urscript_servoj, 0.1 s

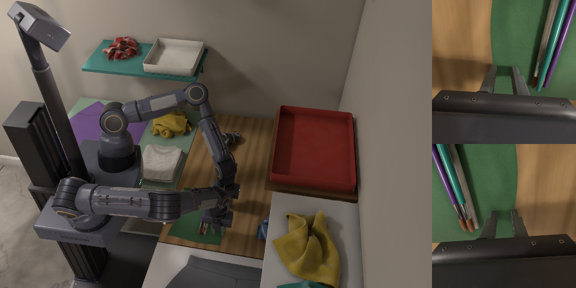R joints 1 77 24 79 -64 49 -28, 513 -24 763, 0 2 -100, 100 -6 0, 25. L joints 17 75 33 84 -74 54 -40, 521 115 763, 0 -2 -100, -100 6 0, 26. Torso joints 568. Base. Camera 681 -927 2154, -13 70 -70, 99 16 -2
servoj([0.0196, 1.3418, 0.4260, 1.3861, -1.1147, 0.8553, -0.4822]) # right
rq_move(197) # right
servoj([0.3034, 1.3019, 0.5777, 1.4582, -1.2872, 0.9375, -0.6915]) # left
rq_move(194) # left
set_torso([0.568])
set_base([0.000, 0.000, 0.0000])

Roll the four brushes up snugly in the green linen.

servoj([0.0216, 1.3447, 0.4248, 1.3832, -1.1151, 0.8540, -0.4852]) # right
servoj([0.3025, 1.3055, 0.5749, 1.4573, -1.2895, 0.9345, -0.6891]) # left
rq_move(193) # left
set_base([0.000, 0.000, 0.0002])
